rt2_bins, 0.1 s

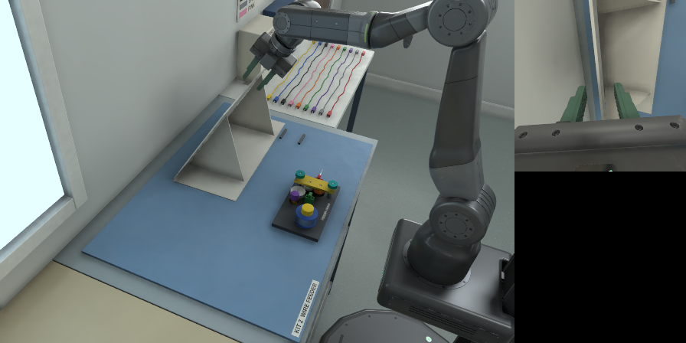R 645 -156 1112, 50 1 -87, -86 -2 -50, 41. Base. Camera 253 843 1688, 26 -72 -64, -92 -39 7

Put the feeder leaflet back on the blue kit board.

0 126 128 131 128 128 128 161 128 128 128
